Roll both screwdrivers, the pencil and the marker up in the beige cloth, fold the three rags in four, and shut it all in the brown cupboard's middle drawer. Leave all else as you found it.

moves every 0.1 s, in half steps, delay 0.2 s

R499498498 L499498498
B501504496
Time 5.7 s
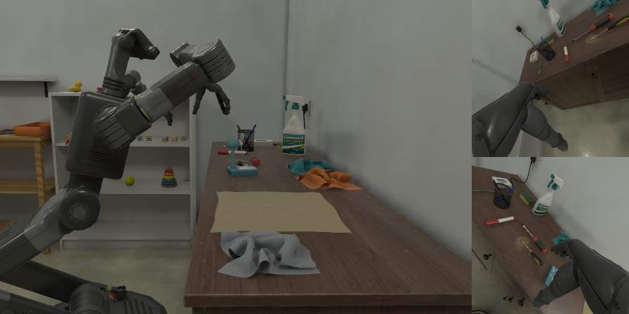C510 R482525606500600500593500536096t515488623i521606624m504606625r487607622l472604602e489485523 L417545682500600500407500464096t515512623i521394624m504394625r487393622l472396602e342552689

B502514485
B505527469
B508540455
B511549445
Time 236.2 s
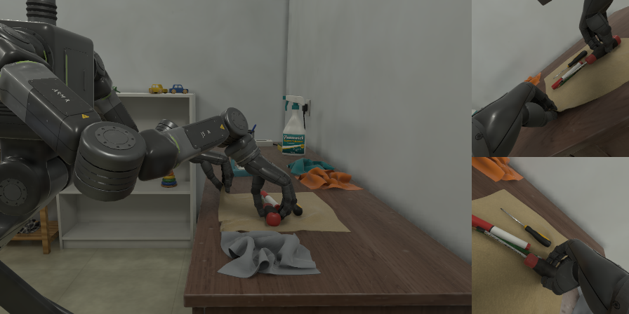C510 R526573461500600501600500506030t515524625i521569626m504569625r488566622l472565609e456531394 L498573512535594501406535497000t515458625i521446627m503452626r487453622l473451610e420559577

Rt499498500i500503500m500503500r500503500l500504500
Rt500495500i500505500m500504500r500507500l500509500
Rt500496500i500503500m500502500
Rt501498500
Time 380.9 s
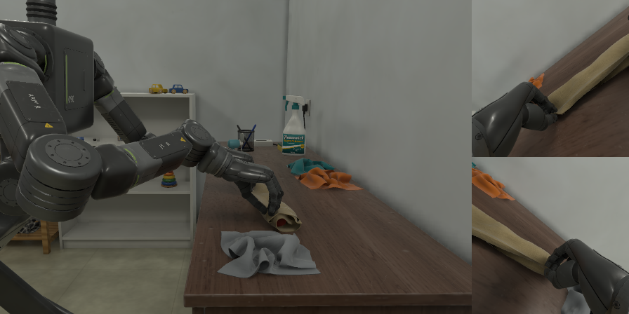C510 R522569454534594504593466511000t516542622i521557625m504556624r487553622l472556609e443534381 L514573513534594503406534490000t513463625i521450626m504449625r487451622l472450610e430557571

R490502501499500504500t499488502i500506501r500507500l501506500 L492498500499500504500t501508500i500485500m500490500r501492500l500491500
Rt500494501 Lt500506500i500493499m500496500r500495500l501494500
R496500501499500502500 L496498499t500502500i500499499
Rl500501500
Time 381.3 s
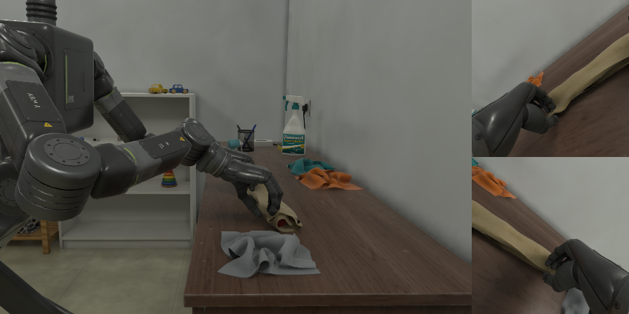C510 R521570454531595503594469511016t515531624i521563625m504562625r487562622l473564609e443534381 L513573513531595503406531490017t515468624i521436626m504438625r488440622l472437610e430557571

Li500502500r500499500
Ri501500500
hold
hold
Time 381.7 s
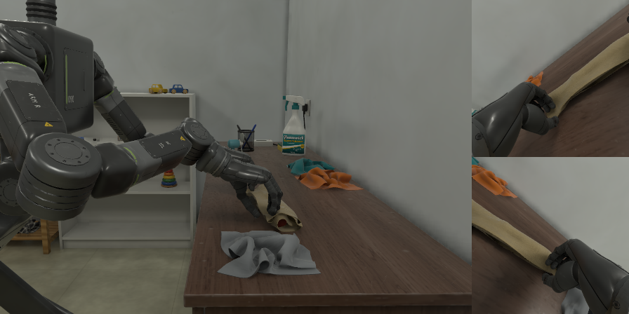C510 R520570454531595503594469512017t515531624i521563625m504563625r487563622l473565609e443534381 L513573513531595503406531490016t515468625i521438625m504438625r488438622l473436610e429557571

hold
hold
R501500502
Ri500499500
hold
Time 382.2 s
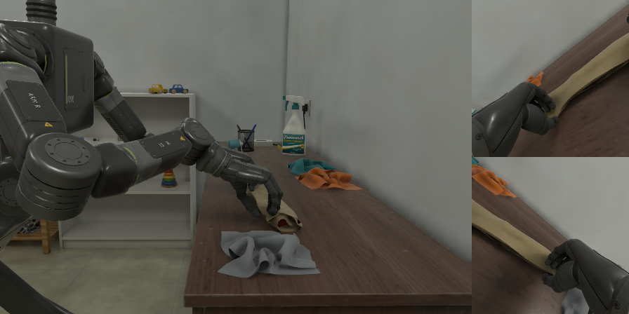C510 R521570454531595503594469512017t515531624i521563625m504563625r487563622l473565609e443534381 L513573513531595503406531490015t515468625i521438625m504438625r488438622l473436610e429557571

Ri499500500
hold
hold
hold
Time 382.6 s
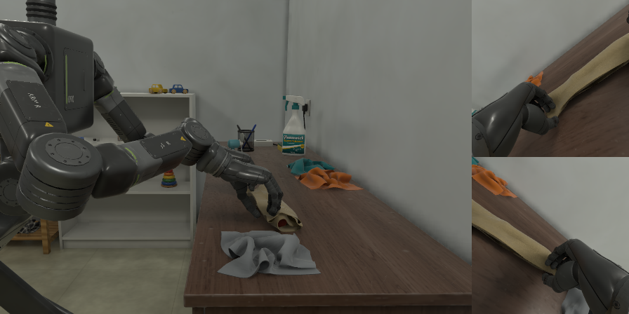C510 R521570454531595503594469512016t515531624i521562625m504563625r487563622l473565609e443534381 L513573513531595503406531490015t515468625i521438625m504438625r488438622l473436610e429557571

L498498501501500502500
R496500501m501500500
R494500500501500502500m501500501 L494500502499500504500
R487504499500500506500i501501500 L490500501500500506500
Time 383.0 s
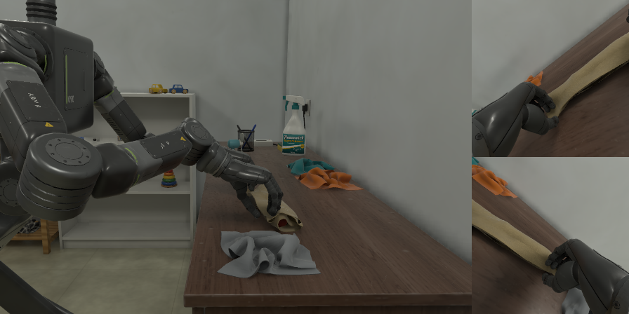C510 R520570455531595503594469512016t515531624i521562625m504563625r487563622l473565609e443534381 L513573513530595503405530490015t515468625i521438625m504438625r488438622l473436610e430557571

R483506499499500511500 L483500499499500511500
R479508500499500513500 L480498497499500513500
R477506498499500513500m499500499 L477500498498500515500
R472506498499500513500i500499500 L475498499499500513500
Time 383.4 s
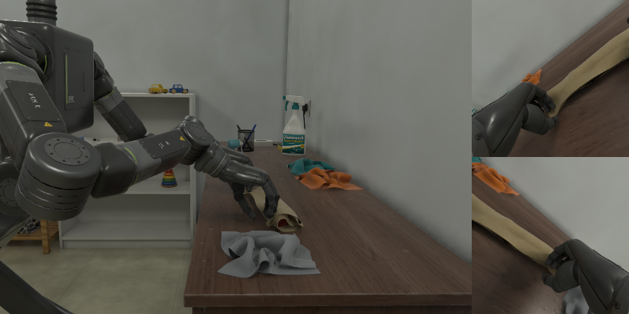C510 R518572454525597503596475512017t515531624i521563625m505563626r487563622l473565609e443533380 L510574513525597503404525490015t515468625i521438625m504438625r488438622l473436610e430557571

R472504498497500511500 L475498499499500511500
R472500498497500511500 L477496500499500511500
R477496498499500511500 L480494502499500511500
R485488498499502511500 L485488500498502509500
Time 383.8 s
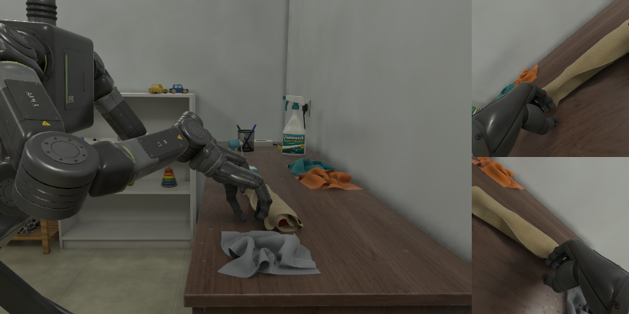C510 R512573454517598502598483512016t515531624i521562625m504563625r487563622l473565609e442533380 L505574512517599502402517490015t515468625i521438625m504438625r488438622l473436610e430557570

R492482500498502509500e512484499 L492482500498502509500
R501476502500502508500 L501476502500502508500
R504472501500504508500 L507474504500502508500
R506470500500504508500 L509474504500504508500
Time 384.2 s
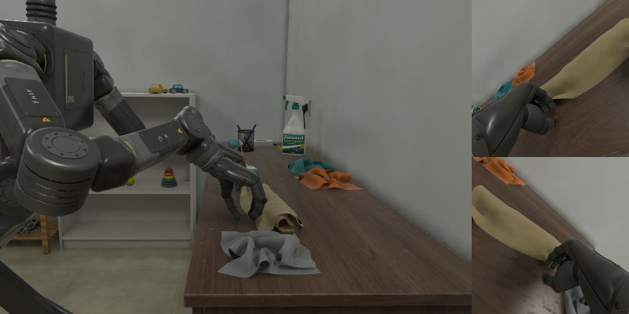C510 R510570453510599502599489511016t515531624i521562625m504563625r487563622l473565609e444530379 L504570512510599501401510491015t515468625i521438625m504438625r488438622l473436610e432556570

R507470502498504507500 L511472503498504509500
R511470503498502507500 L511472503498504507500
R514474504500502506500 L513474502499502504500
R518474503499502504500 L516476504499502504500
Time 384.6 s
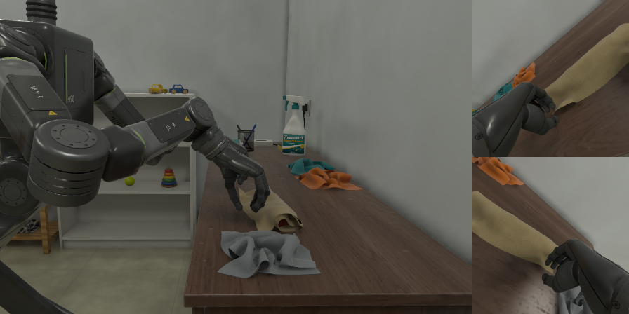C510 R512565453505600501599494508016t515531624i521562625m504563625r487563622l473565609e447528381 L506566513505600500400505494015t515468625i521438625m504438625r488438622l473436610e436553569

R520478503499504504500 L520478503499502504500e525482499
R521476502 L520480505
R521478502501504502500 L520478505501502502500
R521478502501504502500 L520478505501502504500
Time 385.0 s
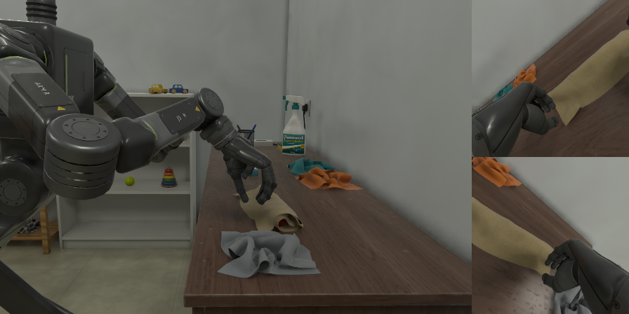C510 R516561454503600500600497506016t515531624i521562625m504563625r487563622l473565609e451526384 L510562513502600500400502495015t515468625i521438625m504438625r488438622l473436610e441550568

R521478502499504502500 L520478503
R520480503499502502500 L520482503499502502500
R518482503501502502500 L516482504499502502500
R511486503501502502500 L511486503
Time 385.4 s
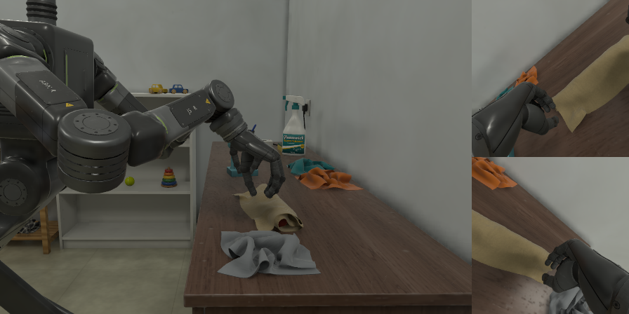C510 R521557454501600500600499504016t515531624i521562625m504563625r487563622l473565609e454525386 L514558514500600500400500496015t515468625i521438625m504438625r488438622l473436610e444548567

R507490502 L506490500500502500500
hold
hold
L499498502
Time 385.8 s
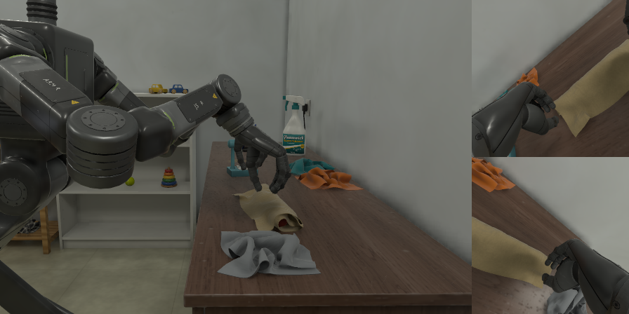C510 R522556454500600500600500504016t515531624i521562625m504563625r487563622l473565609e456524388 L515557514500600500400500497015t515468625i521438625m504438625r488438622l473436610e446546567

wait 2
Rt500494500i500507500m500506500r500506500l500506500 Lt500505500i500494500m500494500r500494500l500494500
R501498502t500488500i500512500m500512500r500510500l500510500 L499500498t500511500i500489500m500489500r500490500l500491500
R503498503502498501500t500484500i500517500m500516500r500514500l499516500 L502500493498498501500t500516500i500484500m500485500r500487500l500487500
R505498505504498501500t500482500i500518500m500517500r500517500l500518500 L505500488496496499500t500518500i500483500m500484500r500484500l500483500
R507500504506498500500t500482500i500518500m500518500r500518500l501515499 L509498487494496500500t500518500i500482500m500482500r500483500l500484499
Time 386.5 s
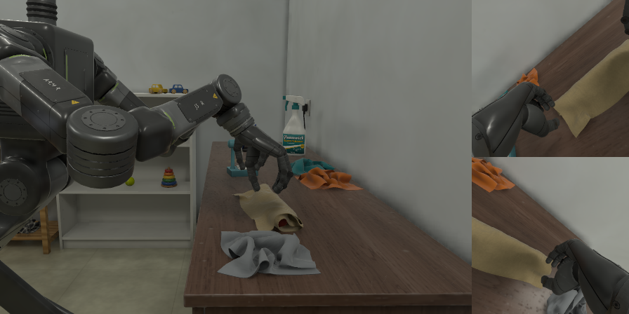C510 R523556455500600501600500504043t515518624i521576625m504576625r487575622l472578610e456524388 L516557513499600499400499496041t515481625i521425626m504425625r488426622l473424610e446546566

R507500504506496500500t500482500i500517500m500518500r500518500l501513497 L508498485494496500500t500518500i500483500m500482500r500480500l500485497
R507500504506496500500t500486500i500513500m500514500r500515500l500510497 L508498485492496500500t500515500i500485500m500484500r500484500l500489497
R510500505508496500500l500508497 L508500485493496498500
R510500505508498500500l500505498 L508502485493496498500m500496500l500495498
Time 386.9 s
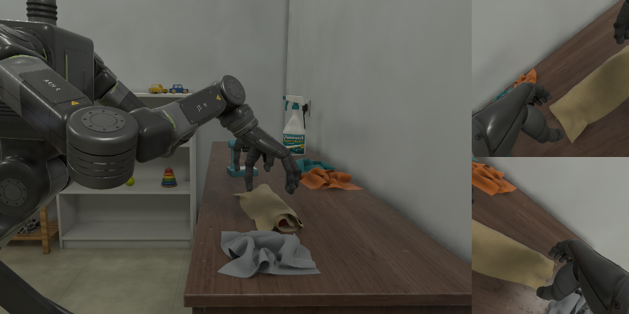C510 R524556456499600505600501506081t515499625i522595626m504595625r487595622l473594607e456524388 L518557511500600495400499494080t515500625i521406626m504406625r487405622l472407608e447547564

R508500506508496500500 L508502485493496498500l500497499
R508500506506496500500 L508500485492496500500
R507502504506496500500 L509500487494496500500
R508502506506496500500 L509502487494496500500
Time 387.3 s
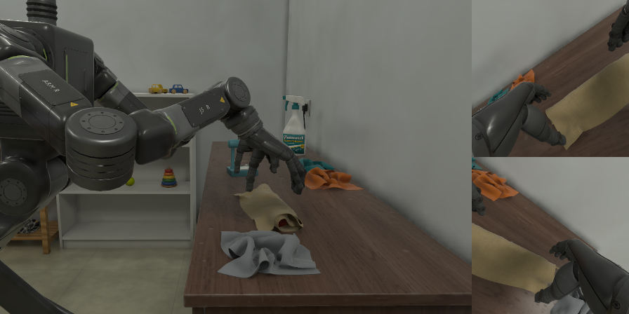C510 R527557457499599510600500509088t515495624i522598625m504598625r487599622l472599605e455525388 L520558507500599490400499491088t515504625i521401626m504402625r487402622l472402606e447547561

R506504507506496500500 L509504487493496498500
R505504505506498500500 L507506488493496498500e501500498
R505506505506498500500 L505506490493496498500e504496505
R505508505 L505508490e507492509
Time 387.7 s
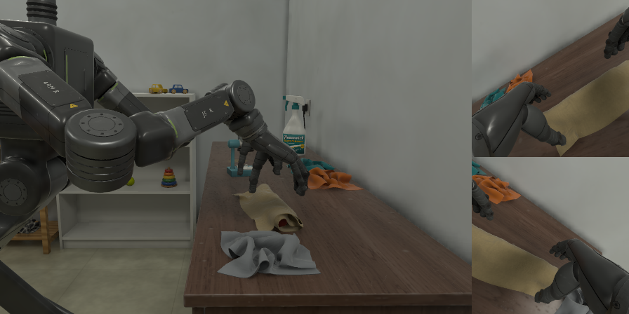C510 R528558458498599515599500511088t515495624i522598625m504598625r487599622l472599605e455526388 L522559504502599486401500488088t515504625i521401626m504402625r487402622l472402606e447548559

R505508505504498499500 L506510492496498499500e504494507
R504510505504498499500 L504512493496498499500e501498502
R502512506504498501500 L502512493496498499500
R502514506504498501500 L502514491496498499500
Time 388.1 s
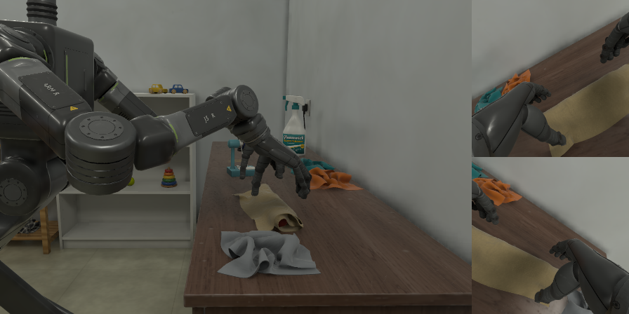C510 R529560459498598517599500512088t515495624i522598625m504598625r487599622l472599605e455527388 L523562502502598483401500487088t515504625i521401626m504402625r487402622l472402606e448547560

R501514504 L502514491
R503512503502498499500 L502514493496498499500
R501510504502498499500 L501512496
R501506504 L501508498
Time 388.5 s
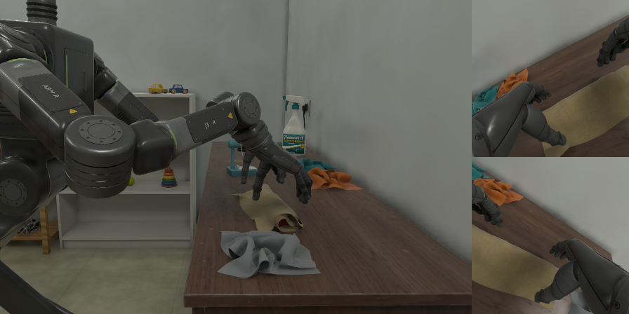C510 R530563459497598519599500513088t515495624i522598625m504598625r487599622l472599605e454528389 L524564501503598481401500486088t515504625i521401626m504402625r487402622l472402606e447548559

R499504502502500499500 L500504500
R499500502
hold
hold
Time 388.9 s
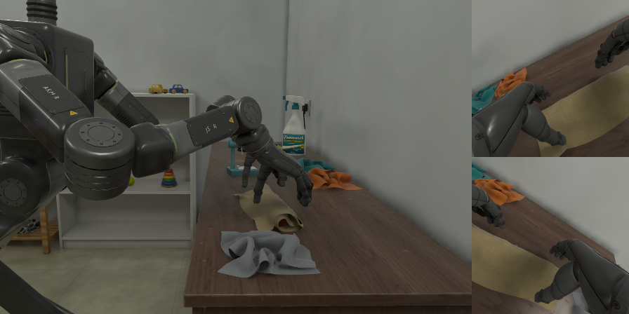C510 R530564460497598520599500514088t515495624i522598625m504598625r487599622l472599605e454529389 L524566500503598480401500485088t515504625i521401626m504402625r487402622l472402606e446548559

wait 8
Rt500505500i499495500m500495500r500496500l500496502 Lt500496500i500504500m500505500r500504500l500504502
R498500501 L498500501
R498502501i500495500m500495500l500496502 L498504501i500504500m500505500
R498508501i500499500m500499500r500496500l500497501 L498508501498500501500t500497500i500503500r500503500
R498510501t500508500i500496500m500497500e499498498 L498508501t500497500i500501500
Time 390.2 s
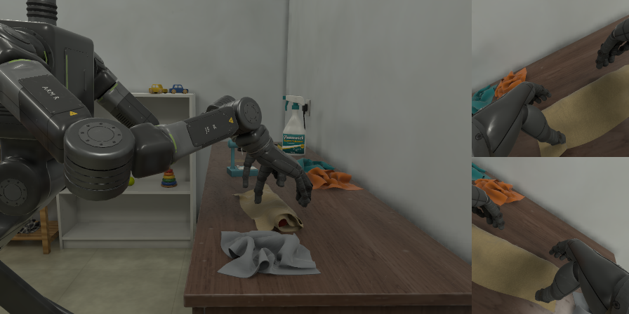C510 R530565460497598520599500514078t515500624i521593625m504594625r487595622l472595607e454529389 L524566500503598480401500485080t515501625i521406626m504407625r488405622l472406608e446548559

R499512502t500503500i500499500m500499500 L498508501t500500499i500501500m500501500r500501500
R499508502t500501500r500500499 L498508501t500498500i500501500m500501500
R499510502t500497500m501500500r500500499l500499500 L498510501t500501500i500500499
R498510501500498500500t500498500 L498508501t500499500i500501500
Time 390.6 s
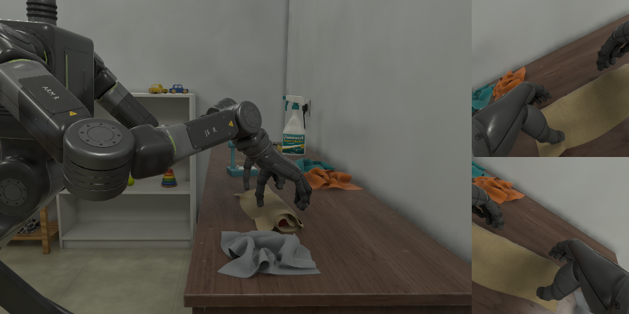C510 R530567460497598520599500514072t515504625i521591625m504592625r487592622l472593608e454529389 L524568500503598479401500485076t515499624i521407626m504408625r488407622l472406608e446549559

R498512501l500499501 L498508501
R498512501 L498508501
R501512502 L498510501
R501510502r500500501l500501500 L498508501t500501500
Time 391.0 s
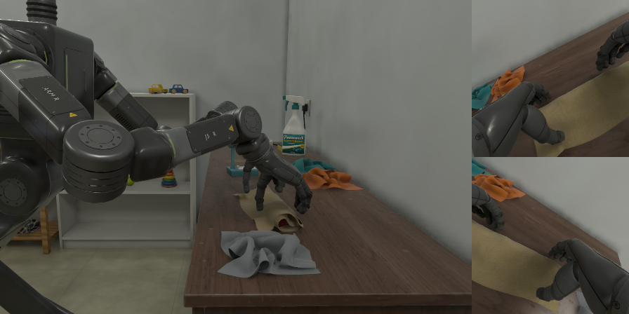C510 R530570460497598520599500515074t515503625i521591625m505592625r487592621l472592608e453530389 L524570500503598479401499485074t515498624i521408626m504408625r488407622l472406608e445550559

R499510502 L498508501
R498510501 L498508501
R498510501 L498510501
R500510500 L499510502
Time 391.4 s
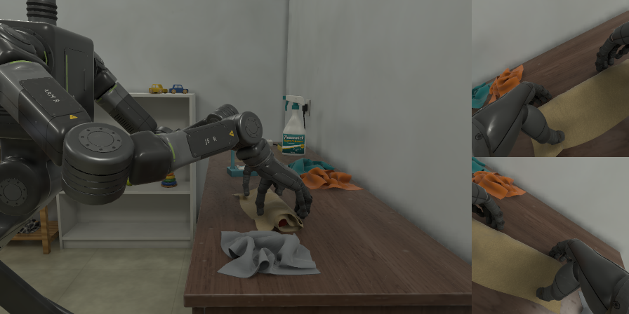C510 R531572460497598520599500515074t515503625i521591625m505592625r487592622l472592608e453531390 L524572500503598479401500485075t515498624i521408626m504408625r488407622l472406608e444550559

R499508502 L498506501
R499506502 L499504502
hold
hold
